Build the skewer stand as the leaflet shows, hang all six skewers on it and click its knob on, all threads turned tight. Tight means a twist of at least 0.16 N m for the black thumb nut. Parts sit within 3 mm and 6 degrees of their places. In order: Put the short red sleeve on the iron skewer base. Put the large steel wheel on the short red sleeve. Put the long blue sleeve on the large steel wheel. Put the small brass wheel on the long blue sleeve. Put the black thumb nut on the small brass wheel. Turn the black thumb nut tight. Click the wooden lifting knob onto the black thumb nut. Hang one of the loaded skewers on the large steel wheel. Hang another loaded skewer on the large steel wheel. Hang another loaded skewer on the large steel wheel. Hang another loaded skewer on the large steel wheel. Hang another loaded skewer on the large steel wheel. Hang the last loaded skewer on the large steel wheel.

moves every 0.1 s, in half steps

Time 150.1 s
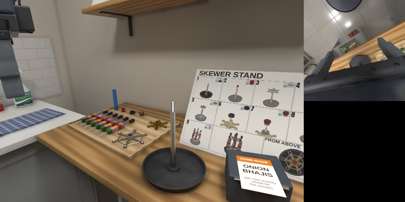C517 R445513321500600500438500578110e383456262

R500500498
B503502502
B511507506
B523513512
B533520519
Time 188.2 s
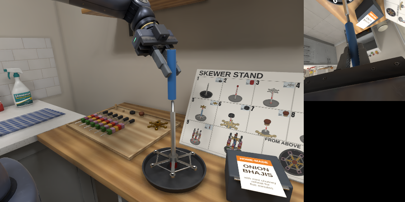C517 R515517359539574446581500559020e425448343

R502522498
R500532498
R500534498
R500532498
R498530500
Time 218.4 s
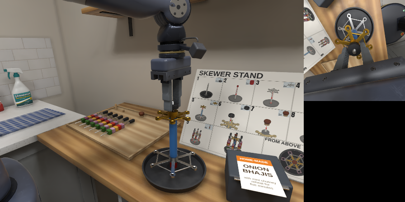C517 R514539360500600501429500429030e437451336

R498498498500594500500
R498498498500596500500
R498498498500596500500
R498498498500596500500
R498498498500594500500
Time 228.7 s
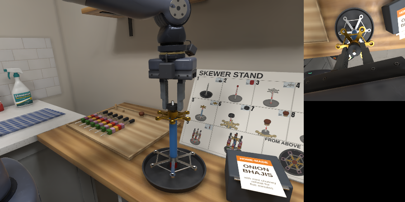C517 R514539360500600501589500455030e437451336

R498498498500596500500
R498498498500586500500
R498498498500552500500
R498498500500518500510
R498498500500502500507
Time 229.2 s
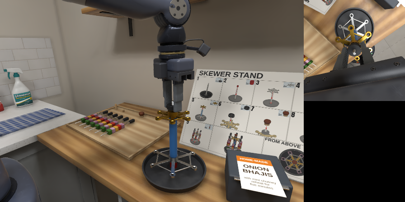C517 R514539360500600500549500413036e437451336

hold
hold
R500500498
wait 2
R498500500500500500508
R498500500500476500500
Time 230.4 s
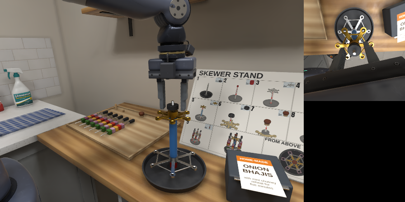C517 R514540360500600500595500470045e437452336

R498498498500406500500
R500498500500406500500
R500500500500406500500
R498500500500404500500
R498500500500406500500
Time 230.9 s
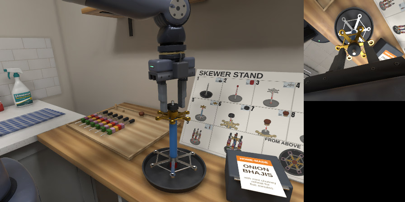C517 R514540360501600500583499556045e437451336

R498498498500406500500
R500498498498406500500
R500498500498406500500
R498500500500406502500
R498500500500406502500
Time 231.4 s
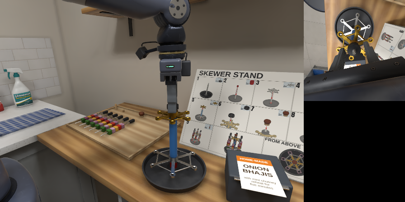C517 R514539360501600500517500599045e437452336

R498500500500406500500
R498498500500406500500
R498498498500406500500
R500500498500406500500
R500500500498406500500
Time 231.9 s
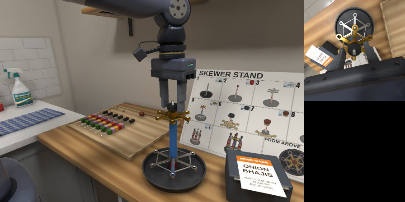C517 R514539360500600501434500575045e437452336

R498498500498406500500
R498498500500406500500
R498500498500406500500
R500500498500406500500
R500498500500406500500
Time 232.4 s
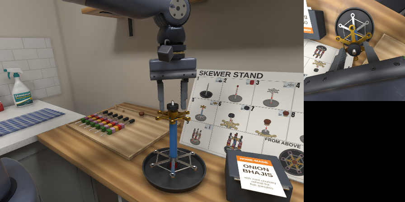C517 R514540360500600500401500486045e437452336

R498498500500406500500
R498500500498406500500
R498500498498406500500
R500498500500406502500
R500498500500406502500
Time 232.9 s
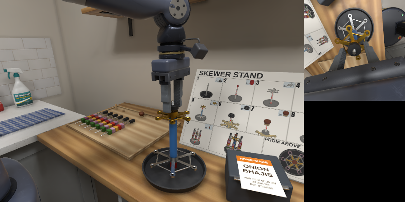C517 R514540360500600500441500419045e437452336

R498500498500406500500
R498500498500424500479
R498498500500462500500
R500500500500490500500
hold
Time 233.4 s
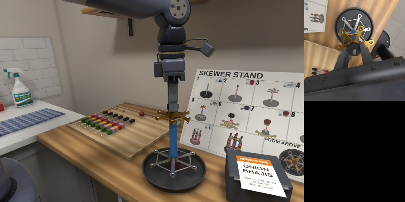C517 R514539360500600500499500400029e437452336

hold
hold
R500500500500518500493
R500500500500556500504
R500500500500584498500
R500500500500592498500
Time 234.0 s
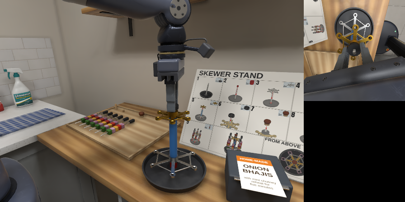C517 R514539360500600500463500407029e437452336

R500500500500594498500
R500500500500594498500
R498500500500594498500
R498500500500596498500
R498500500500596500500
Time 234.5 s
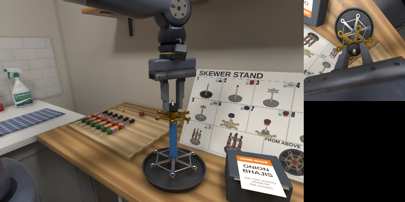C517 R514540360500600500405499470029e437452336

R498500500500594500500
R498500500500594500500
R498500500500596500500
R498500500500596500500
R498500500500594498500
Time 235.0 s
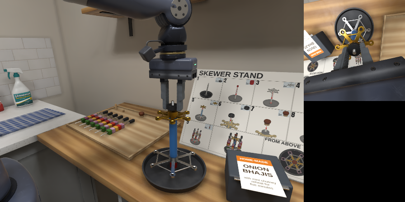C517 R514540360499600500417499556029e438452336

R498500500500594498500
R500498500500594500500
R500498500500596500500
R500498500500594498500
R500498500500594498500
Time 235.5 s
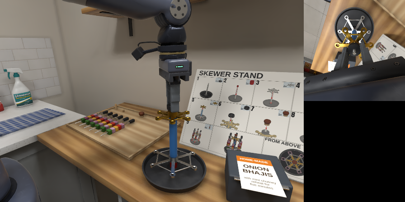C517 R514540360500600501492499600029e437452336

R500498500500594500500
R500498500500596498500
R500498500500594498500
R500498500500594498500
R500498500500594498500
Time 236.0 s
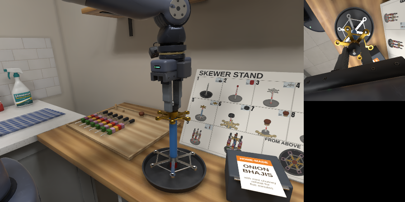C517 R514540360500600500566500575029e437452336

R500498500500594498500
R500498500500594498500
R500498500500594498500
R500498500500596498500
R500498500500594500500
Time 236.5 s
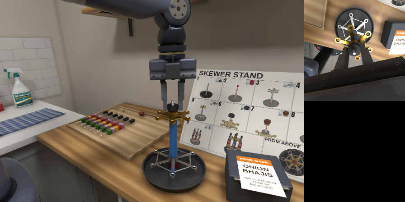C517 R514540360500600500600500495029e437452336

R500498500500594500500
R498498500500596500500
R498498500500596500500
R500498500500582500500
R500498500500548500500
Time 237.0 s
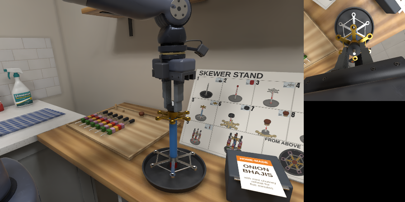C517 R514540360499600500554500416029e437452336

R500498500500514498510
R500498500500502500509
R498500498500500500500
hold
hold
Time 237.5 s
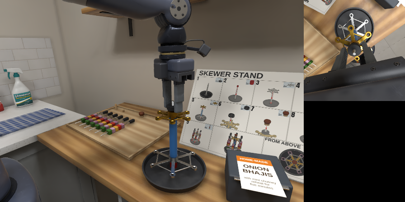C517 R514540360500600500548500412038e437452336

hold
R498498500500488500508
R498498500500454500500
R498500500500422500500
R498500498500410500500
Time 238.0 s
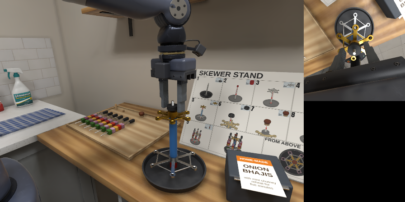C517 R514540360500600500574500433046e437452336

R498500498500410500500
R500498500500410500500
R500498500500408500500
R498500500500408502500
R498500498500408502500
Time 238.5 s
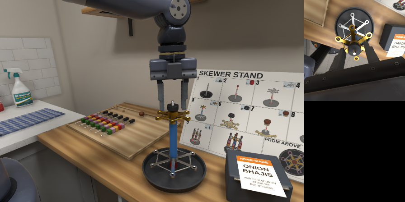C517 R514540360500600500600500503046e437452336

R500500500500408500500
R498498500500408500500
R498498500500410500500
R498498498500410500500
R500500498500410500500
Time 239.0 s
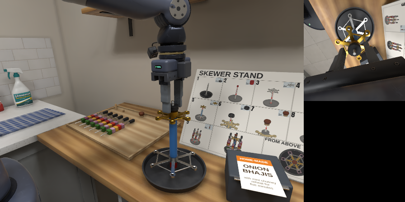C517 R514540360500600500555500584046e437452336

R500500500500410500500
R498500500500408502500
R498498500500408502500
R498498498500410500500
R498500498500410500500
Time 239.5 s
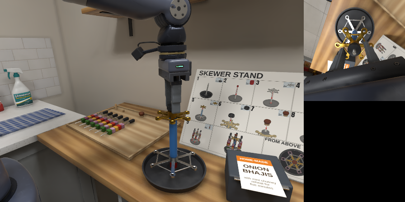C517 R514540360500600500473500596046e437452336

R498500500500408500500
R500500500500410502500
R500498500500410502500
R500498498500408500500
R498498498502408500500
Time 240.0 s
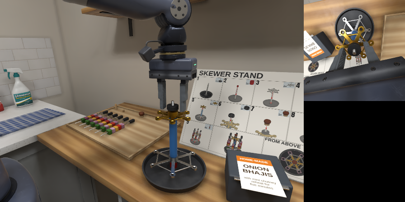C517 R514540360500600500409500541046e437452336

R498500500500414500478
R498500500500448500500
hold
R500498498500498500500
hold
hold
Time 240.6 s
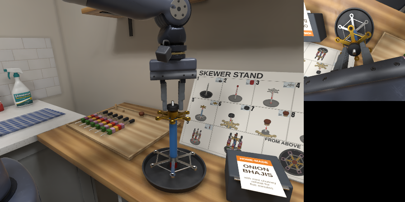C517 R514540360500600500400500501030e437452336

R498498498500506500500
R498498498500538500490
R498498498500574500500
R498498498500588500500
R498498498500590500500
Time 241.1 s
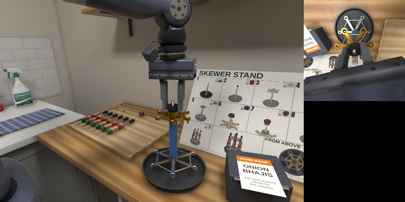C517 R514540360500600500407500537030e437452336

R498498498500592500500
R498498500500592500500
R498498500498592500500
R498498500498590500500
R498498498498590498500
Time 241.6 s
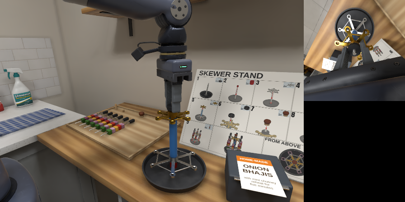C517 R514540360499600500476500597030e438452336

R498498498498592498500
R498498498498592500500
R498498500500592500500
R498498500500590500500
R498498500500590500500
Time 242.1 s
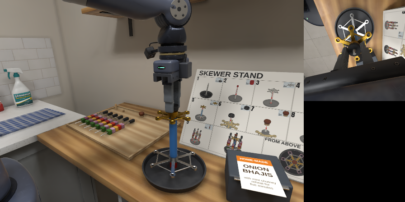C517 R514540360499600501551500586030e437452336

R498498500500576500500
R498498500500556500500
R498498500500542500500
R498498500500538500500
R498498498498532500500
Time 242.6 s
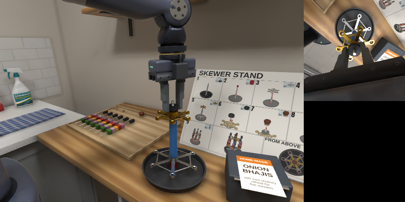C517 R514540360500600501590500544030e437452336

R498498498498520500500
R498498498500514500500
R498498498500512500504
R498498498500514500500
R498498498500500500500
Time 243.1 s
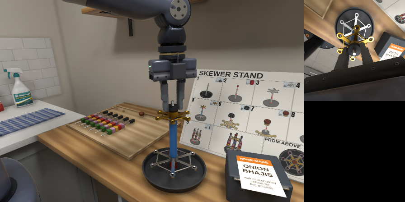C517 R514540360500600500596500526029e437452336

hold
hold
hold
hold
R498498500500498500514
hold
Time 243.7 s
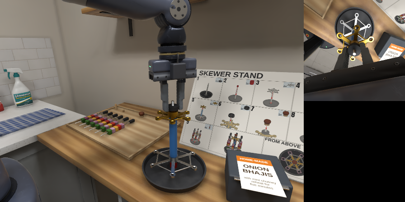C517 R514540360500600500596500528033e437452336

hold
hold
hold
R500494498
R500484498
R497474508
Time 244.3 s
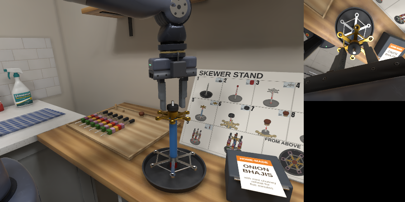C517 R514539360500600500596500529043e437451336

R493470519500502500500
R487478539500504500500
R482490558500506500500
R476508578500508500500
R472524589500510500500
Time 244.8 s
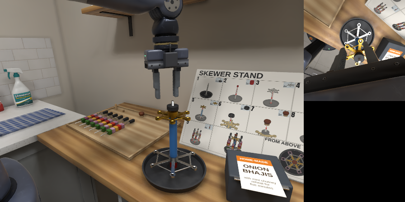C517 R510535373500600500597500524043e435451340

R472534591500510500500
R472540593502510500500
R472540593502510498500
R474538591500510498500
R472540591500510500500
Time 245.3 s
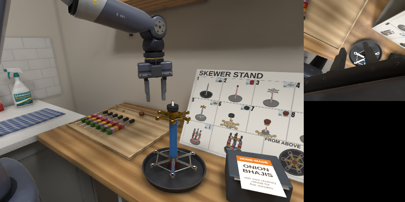C517 R502545399500600500599500515043e437456352

R472542591502510500500
R472542591502512500500
R472540589502512500500
R474542591502510500500
R474542591500510500500
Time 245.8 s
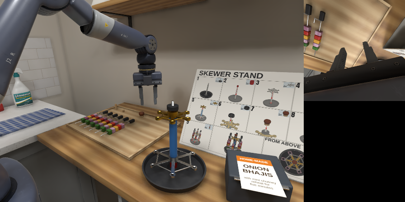C517 R494557425500600500600500504043e440465368

R472544591500510498500
R472544591502510498500
R474544589502510500500
R474548589502510500500
R473546581502510500500
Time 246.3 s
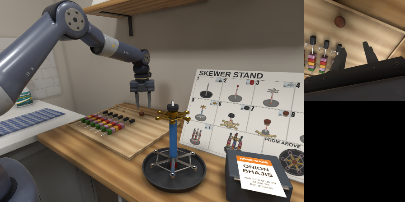C517 R487569448500600499600500496043e441480385

R477540570502508500500
R483532552500506500500
R490522533500504498500
R494512515
R497502504502502500500
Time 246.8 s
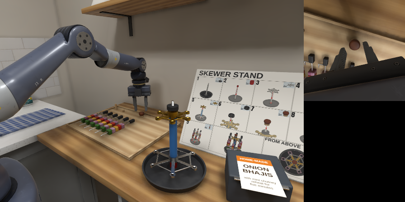C517 R482579463500600499599499489043e441492394

hold
hold
R501502496
R501508496
R503516496
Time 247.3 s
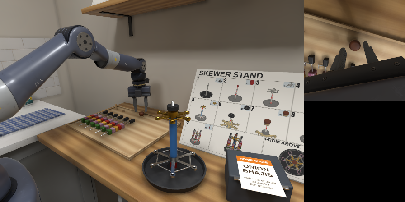C517 R482580463500600500599500489043e441492394

R502520498
R500522498
R500520498
R500514498
R500508498
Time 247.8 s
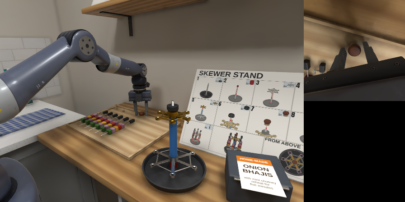C517 R483585463500600500599500489043e442495395

hold
hold
R500498498500500500478
hold
hold
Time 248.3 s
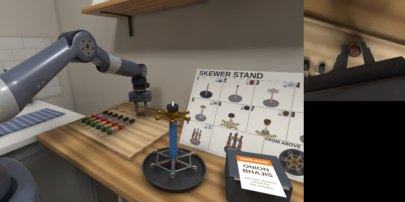C517 R483586463500600500599500489030e442496395

hold
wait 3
R499498496500500500490
hold
R500498498
hold
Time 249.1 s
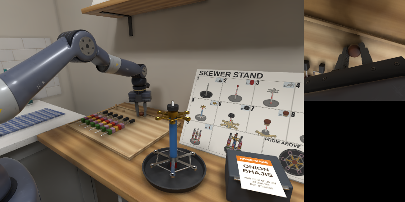C517 R483586463500600500599500489027e442495395

hold
hold
R498492498
R501484496
R502468488
R505452476500504500500
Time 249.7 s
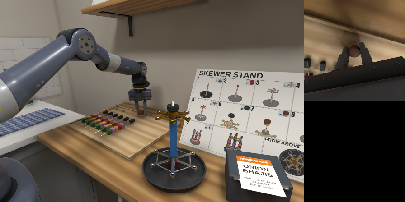C517 R483582462500600500599500489027e441493394

R511440459500508500500
R518436440500512500500
R522438422500514500500
R524442412500516500500
R526444409500518500500
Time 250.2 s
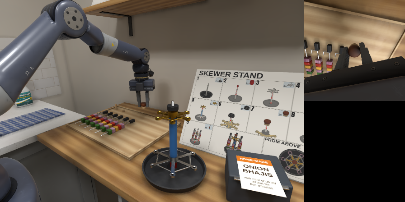C517 R488566446500600500597500478027e441476381

R526446407500518500500
R524450406498516500500
R527450405498516500500
R526452407500516502500
R526452407500516502500
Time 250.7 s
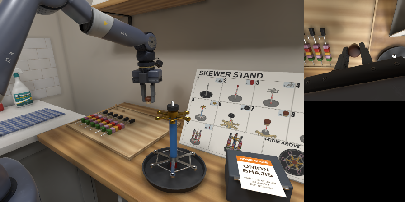C517 R496552421500600501593500462027e439462364

R527452405498516500500
R525452404498516500500
R525454404500518500500
R527456405500518500500
R527458405498516500500
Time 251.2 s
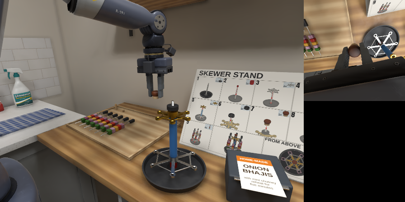C517 R504540395500600501585500448027e436454349

R527458405498516500500
R527462403500516500500
R527466403500516500500
R524476410498516500500
R520484422498514500500
